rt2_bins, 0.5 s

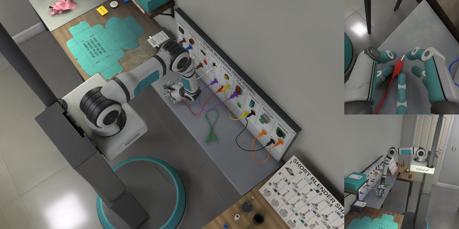R 502 179 28, -3 68 -73, 96 -18 -21, 43, tips 0 -30 147, 28 -9 147, 18 24 146, -16 24 146, -27 -9 146. Base. Camera -69 -649 1692, 25 38 -89, 75 -66 -7

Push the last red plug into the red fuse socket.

0 127 128 126 128 128 128 214 128 136 128 121 131 128 123 123 128 133 122 128 136 131 128 128 128 128
